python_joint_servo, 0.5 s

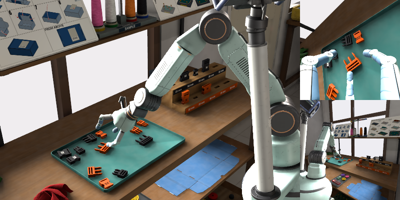R joints -34 24 114 54 -17 119, 506 307 67, 64 23 -73, -58 -47 -66, 75, tips 0 -46 147, 40 23 147, -39 23 147. Torso joints 162. Base. Camera -492 1137 879, 61 -65 -46, -73 -68 -1
arm.servo_j([-0.592, 0.418, 1.990, 0.935, -0.302, 2.085])
arm.gripper.move(0.075)
arm.move_thumb(0.000, -0.046, 0.147)
arm.move_index(0.040, 0.023, 0.147)
arm.move_middle(-0.039, 0.023, 0.147)
torso.move(0.162)
base.move(0.000, 0.000, 0.000)

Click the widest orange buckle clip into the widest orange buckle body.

arm.servo_j([-0.649, 0.486, 1.960, 0.915, -0.394, 2.415])
arm.move_thumb(0.000, -0.045, 0.147)
arm.move_middle(-0.040, 0.023, 0.147)
